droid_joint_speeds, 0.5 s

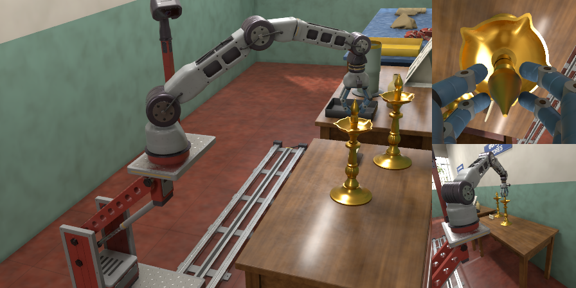R joints -32 52 56 0 73 -167, 819 386 1124, 0 -1 -100, -94 -34 0, 32, tips 18 -24 146, 18 24 147, -18 24 147, -18 -24 146. Torso joints 540. Base. Camera 1136 -1491 1844, -40 82 -41, 91 41 -7

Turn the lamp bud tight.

[0.00, 0.00, 0.00, 0.00, 0.00, 0.10, 0.86, -0.001, 0.009, 0.001, 0.000, -0.017, 0.000, 0.000, -0.019, 0.000, 0.000, 0.020, 0.000, 0.000, 0.000, 0.000, 0.000]
